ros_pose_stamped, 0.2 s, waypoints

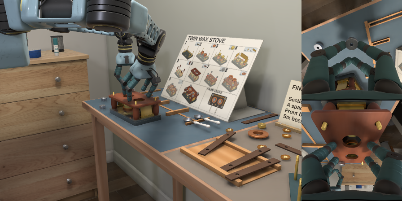R 439 -169 911, -2 46 -89, -100 -5 0, 60, tips 19 -38 131, 19 38 131, -19 37 131, -19 -38 131. L 529 88 889, 0 1 -100, 93 -36 0, 18, tips 19 17 130, 19 -17 131, -19 -6 127, -19 6 126. Base. Camera -62 -1103 1179, 49 83 -27, 85 -52 -3
right_pose: {position: {x: 0.4392, y: -0.1690, z: 0.9111}, orientation: {x: -0.702, y: 0.671, z: 0.174, w: 0.164}}
right_gripper: {position: 0.0601}
right_thumb: {thumb_x: 0.0186, thumb_y: -0.0379, thumb_z: 0.1310}
right_index: {index_x: 0.0186, index_y: 0.0384, index_z: 0.1312}
right_middle: {middle_x: -0.0186, middle_y: 0.0374, middle_z: 0.1315}
right_ring: {ring_x: -0.0186, ring_y: -0.0382, ring_z: 0.1308}
left_pose: {position: {x: 0.5291, y: 0.0877, z: 0.8887}, orientation: {x: -0.823, y: -0.568, z: -0.002, w: 0.003}}
left_gripper: {position: 0.0181}
left_thumb: {thumb_x: 0.0187, thumb_y: 0.0170, thumb_z: 0.1302}
left_index: {index_x: 0.0186, index_y: -0.0173, index_z: 0.1306}
left_middle: {middle_x: -0.0186, middle_y: -0.0056, middle_z: 0.1267}
left_ring: {ring_x: -0.0186, ring_y: 0.0060, ring_z: 0.1265}
base: {forward: 0.0000, left: 0.0000, turn_left: 0.000}

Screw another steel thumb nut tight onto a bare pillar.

right_pose: {position: {x: 0.4377, y: -0.1666, z: 0.8942}, orientation: {x: -0.701, y: 0.669, z: 0.180, w: 0.170}}
right_gripper: {position: 0.0452}
right_thumb: {thumb_x: 0.0196, thumb_y: -0.0352, thumb_z: 0.1317}
right_index: {index_x: 0.0186, index_y: 0.0334, index_z: 0.1332}
right_middle: {middle_x: -0.0186, middle_y: 0.0378, middle_z: 0.1315}
right_ring: {ring_x: -0.0186, ring_y: -0.0380, ring_z: 0.1312}
left_pose: {position: {x: 0.5308, y: 0.0873, z: 0.8875}, orientation: {x: -0.824, y: -0.567, z: -0.002, w: 0.004}}
left_gripper: {position: 0.0034}
left_thumb: {thumb_x: 0.0185, thumb_y: 0.0030, thumb_z: 0.1242}
left_index: {index_x: 0.0186, index_y: 0.0062, index_z: 0.1197}
left_middle: {middle_x: -0.0186, middle_y: 0.0037, middle_z: 0.1218}
left_ring: {ring_x: -0.0186, ring_y: -0.0033, ring_z: 0.1216}
base: {forward: -0.0001, left: 0.0000, turn_left: 0.000}
